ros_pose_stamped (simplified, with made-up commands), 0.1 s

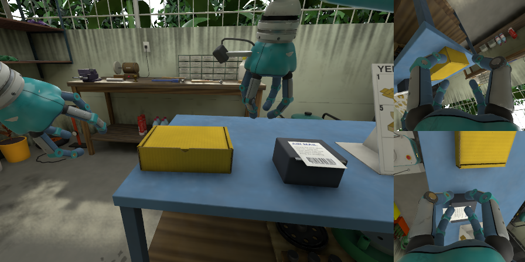R 522 -131 182, 21 -2 -98, 64 -75 16, 32, tips 0 -23 123, 22 0 123, 0 23 123, -23 0 123. L 486 223 145, 67 -22 -71, 12 98 -18, 65, tips 0 39 123, 39 0 123, 0 -39 123, -39 0 123. Base. Head 0 22. Camera 170 0 275, 93 0 -38, 0 -100 0
right_pose: {position: {x: 0.5216, y: -0.1309, z: 0.1816}, orientation: {x: 0.930, y: 0.352, z: 0.096, w: 0.049}}
right_gripper: {position: 0.0324}
right_thumb: {thumb_x: 0.0000, thumb_y: -0.0229, thumb_z: 0.1235}
right_index: {index_x: 0.0222, index_y: 0.0000, index_z: 0.1233}
right_middle: {middle_x: 0.0000, middle_y: 0.0229, middle_z: 0.1232}
right_ring: {ring_x: -0.0230, ring_y: 0.0000, ring_z: 0.1232}
left_pose: {position: {x: 0.4856, y: 0.2231, z: 0.1451}, orientation: {x: 0.023, y: 0.925, z: -0.108, w: 0.362}}
left_gripper: {position: 0.0646}
left_thumb: {thumb_x: 0.0000, thumb_y: 0.0389, thumb_z: 0.1228}
left_index: {index_x: 0.0385, index_y: 0.0000, index_z: 0.1230}
left_middle: {middle_x: 0.0000, middle_y: -0.0392, middle_z: 0.1233}
left_ring: {ring_x: -0.0385, ring_y: 0.0000, ring_z: 0.1230}
base: {forward: 0.0000, left: 0.0000, turn_left: 0.000}
head: {pan: 0.000, tilt: 0.386}

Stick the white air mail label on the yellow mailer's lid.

right_pose: {position: {x: 0.5212, y: -0.1309, z: 0.1818}, orientation: {x: 0.930, y: 0.352, z: 0.096, w: 0.050}}
right_gripper: {position: 0.0325}
right_thumb: {thumb_x: 0.0000, thumb_y: -0.0235, thumb_z: 0.1231}
right_index: {index_x: 0.0226, index_y: 0.0000, index_z: 0.1235}
right_middle: {middle_x: 0.0000, middle_y: 0.0236, middle_z: 0.1230}
right_ring: {ring_x: -0.0223, ring_y: 0.0000, ring_z: 0.1226}
left_pose: {position: {x: 0.4852, y: 0.2229, z: 0.1453}, orientation: {x: 0.023, y: 0.925, z: -0.108, w: 0.363}}
left_gripper: {position: 0.0645}
left_thumb: {thumb_x: 0.0000, thumb_y: 0.0395, thumb_z: 0.1227}
left_index: {index_x: 0.0380, index_y: 0.0000, index_z: 0.1230}
left_middle: {middle_x: 0.0000, middle_y: -0.0384, middle_z: 0.1241}
left_ring: {ring_x: -0.0388, ring_y: 0.0000, ring_z: 0.1231}
base: {forward: 0.0002, left: 0.0000, turn_left: 0.000}
